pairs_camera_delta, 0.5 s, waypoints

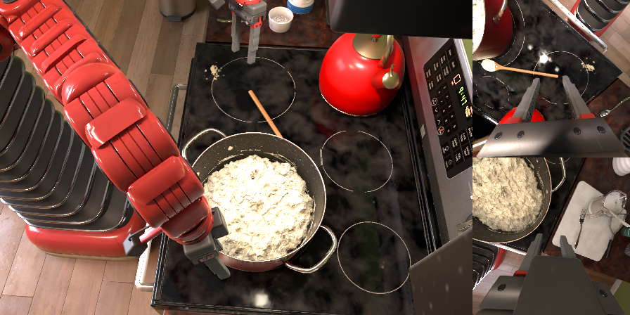R -28 169 654, 24 56 79, 27 74 -61, 37. L 17 -251 937, -6 64 77, -63 -62 47, 47. Camera 1784, 0 -50 -87

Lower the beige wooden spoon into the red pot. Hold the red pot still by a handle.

R: position x=+49 y=-2 z=+14 rotation rx=-4.6 ry=+2.2 rz=-13.8 grip=-15 | L: position x=+15 y=+20 z=+26 rotation rx=-0.8 ry=-14.5 rz=-19.4 grip=-12
